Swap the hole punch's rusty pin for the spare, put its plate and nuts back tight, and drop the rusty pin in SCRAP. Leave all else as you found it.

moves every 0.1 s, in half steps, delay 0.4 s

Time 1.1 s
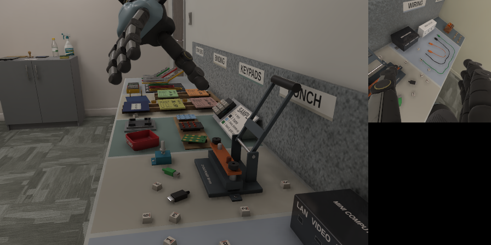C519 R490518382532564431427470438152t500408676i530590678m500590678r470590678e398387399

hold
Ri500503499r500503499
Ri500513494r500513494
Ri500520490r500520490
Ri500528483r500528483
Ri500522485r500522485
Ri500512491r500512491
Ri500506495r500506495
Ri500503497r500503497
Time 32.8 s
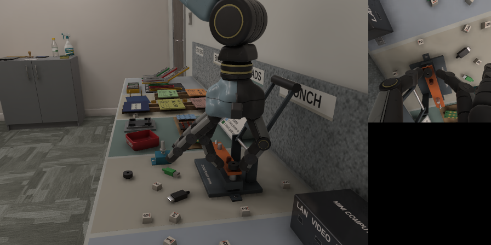C519 R523565386500600500402500520030t500472676i530625657m500525678r470624657e440433436

R503500475
R494500471m500497500
R502502469m500495500
R511502473
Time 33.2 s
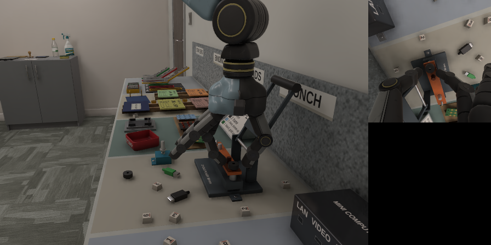C519 R527565388500600500402500520030t500472676i530625657m500525678r470624657e441435437

R508500478m500494499
R471500496m500492499
R435500511m500492498
R451498518m500498499
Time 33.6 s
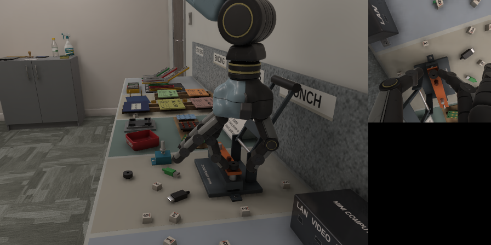C519 R527565383500600500402500520034t500472676i530624657m500530679r470624657e443436434

R493498516m500502500
R518502519
R516500527
R506500531
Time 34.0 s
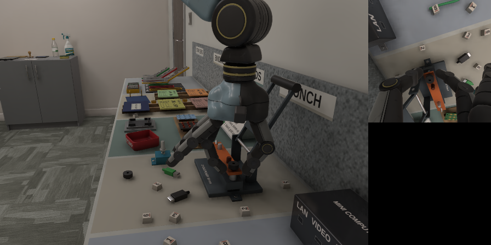C519 R522565382500600500402500520028t500472676i530624657m500523678r470624657e441432434

R504502530
R521500514t500504499
R540500496t500505499
R531500481t500503499
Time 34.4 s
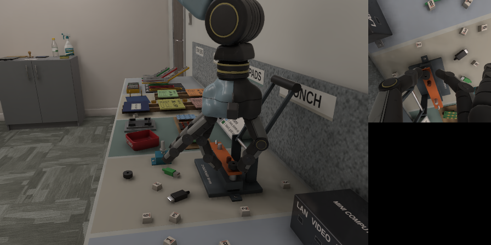C519 R522565385501600500402501521032t500470677i530624657m500525678r470624657e440432436

R505500474t500501500
R494500471t500499500
R500502469m500496499
R509500474m500495499
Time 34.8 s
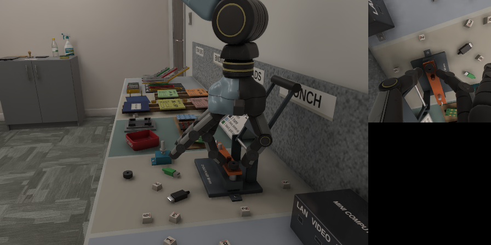C519 R526565388500600500402500520029t500472676i530624657m500525678r470624657e441435437

R508500478m500494499
R472500493m500493499e489476494
R437500509m500493498e469454510
R451496518m500498499
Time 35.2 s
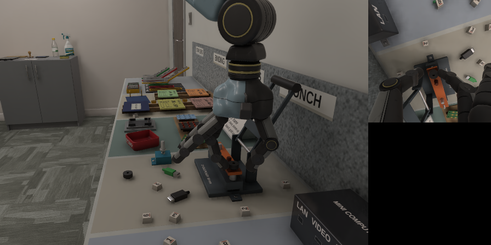C519 R527565383500600500402500520033t500473676i530624657m500529679r470624657e443436434

R493500518m500501500
R518504519m500503501
R516500527
R507500533t500502500
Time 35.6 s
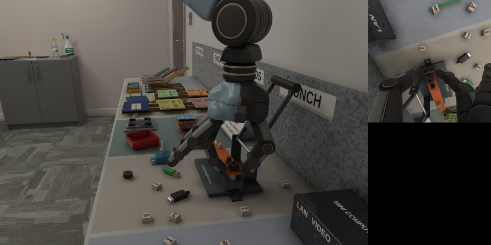C519 R522565381500600500402500520028t500472676i530624657m500524678r470624657e441432433

R506502529
R521502514
R538502498t500505499
R529502484t500502499
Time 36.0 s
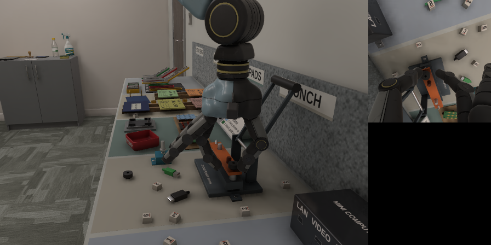C519 R522565385501600500402501521032t500470676i530624657m500525678r470624657e440432435

R505500476
R494498471t500499500
R502500469m500496499
R510502471
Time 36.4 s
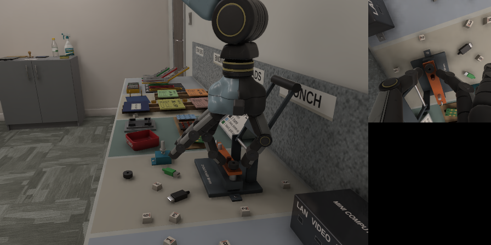C519 R526565388500600500402500520030t500472676i530624657m500525678r470624657e441435437

R508500478m500493498
R470500494
R435500509m500493498
R451498518m500499500
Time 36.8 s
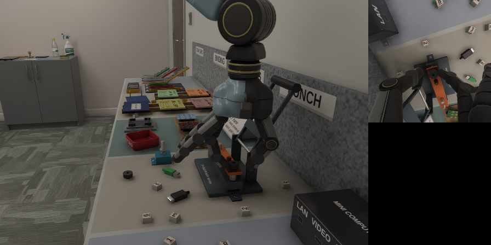C519 R527565384500600500402500520034t500473676i530624657m500530679r470624657e443435434

R493498518m500501501
R518502519m500502501
R517500525t500502500
R508500519
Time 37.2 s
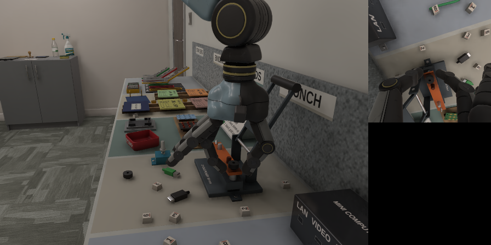C519 R520565382501600500402501520028t500472676i530624657m500524677r470624657e440431434

Rt500503499
Rt500504499
Rt500505499
R499500504
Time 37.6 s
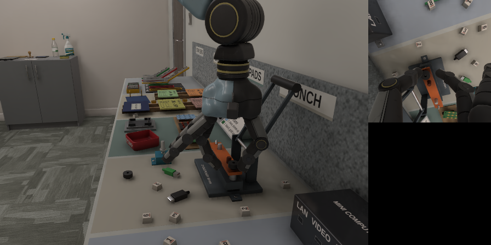C519 R522565385501600500402501520032t500470676i530624657m500525678r470624657e440432436

R498500513t500506499
R500500520
R521500514t500507498
R538500498
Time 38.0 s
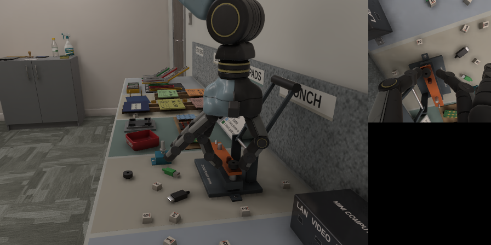C519 R523565386501600500402501520032t500470676i530624657m500525678r470624657e440432436

R529502482t500502499
R503502475t500498500
R494498471t500497501
R502500469
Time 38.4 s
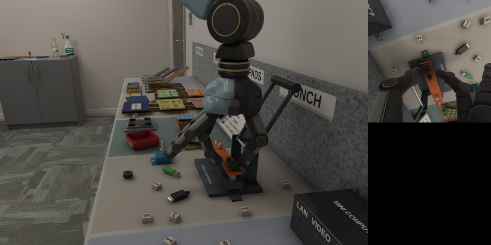C519 R524565389501600500402501520029t500473676i530624657m500525678r470624657e440433438

R510502471m500495499
R508500478
R472500493m500494499
R435500511m500494499e469454510
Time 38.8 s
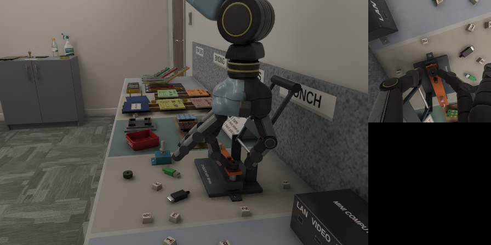C519 R527565385500600500402500520032t500474675i530624657m500529679r470624657e442435435

R449498519m500499500e474464512
R493498516m500501500
R518502519m500502500
R516500527t500502499
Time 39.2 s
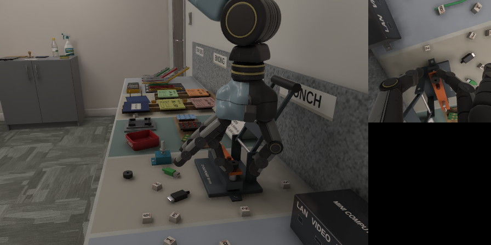C519 R526565381500600500402500520029t500473676i530624657m500525678r470624657e443435433

R506500531t500502499
R506502529
R522500516t500505499
R540500498t500505499
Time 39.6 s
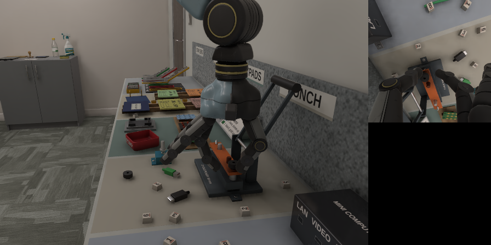C519 R521565384501600500402501520030t500471676i530624657m500524678r470624657e440431435

R529502484
R503500477t500501500
R494498473t500499500
R501502467
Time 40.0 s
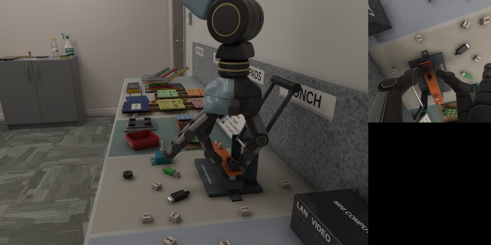C519 R524565389501600500402501520031t500471676i530624657m500525678r470624657e440433437

R510502471m500495499
R508500478m500494499
R471500496m500493499
R435500509m500493499
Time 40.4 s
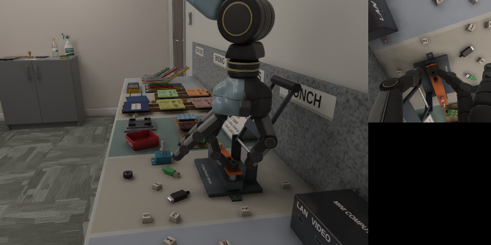C519 R527565385500600500402500520033t500473676i530624657m500529679r470624657e442435434

R449498519m500499500
R493498516m500502500
R518502519
R516500527t500502500
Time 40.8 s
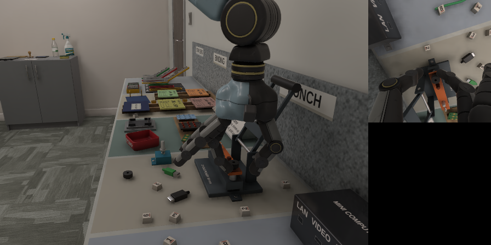C519 R526565381500600500402500520030t500472676i530624657m500525678r470624657e443435432

R508500531t500502500
R506502529
R521502514t500505499
R538500496t500505499
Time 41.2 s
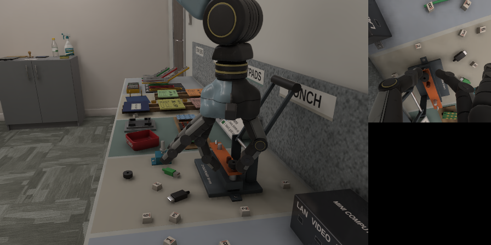C519 R521565384501600500402501520030t500471676i530624657m500525678r470624657e440431435

R529500482t500502499
R504500479
R494498483t500499500
R498500490m500496499
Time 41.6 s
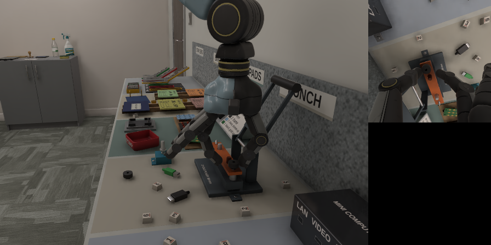C519 R524565389501600500402501520031t500471676i530624657m500525678r470624657e440433438

Rm500495499
hold
R501502496m500494499
R502502487m500494499
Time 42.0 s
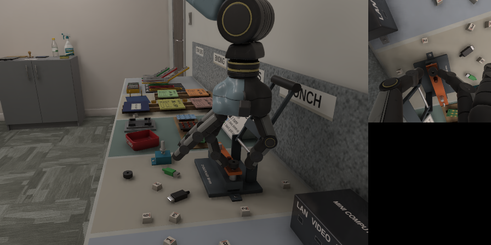C519 R527565386500600500402500520032t500473675i530624657m500529678r470624657e442435435

R504500479m500493499
R511500473
R510500478m500492499
R472500493
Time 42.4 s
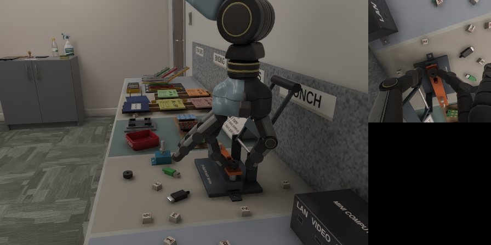C519 R527565385500600500402500520032t500473676i530624657m500528678r470624657e442435435

R435500511m500492498
R451498518m500499499
R493498516m500503500
R518502519m500505501
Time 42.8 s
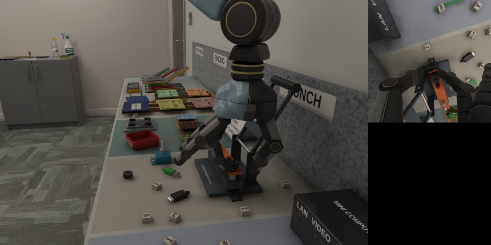C519 R528565381500600500402500520031t500473676i530624657m500527679r470624657e444436432

R516500527e503504504
R508500531e497500507
R506500527t500503499e496500511
R522502516t500504499e507514505
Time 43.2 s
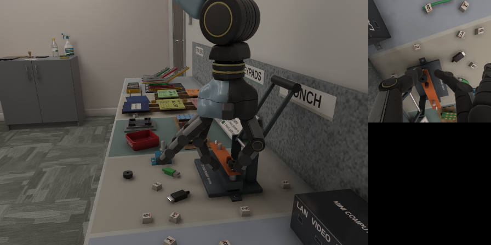C519 R520565383501600500402501520027t500471676i530624657m500522677r470624657e440431435

R538500498t500505499e519526492
R529502482t500502500
R505500476
R494498473t500499500
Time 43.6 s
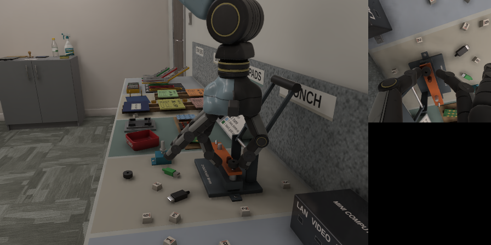C519 R523565388501600500402501520032t500469676i530624657m500525678r470624657e439432437

R502502469m500496499
R510502471m500495499
R506500480m500495499
R471500498m500494499
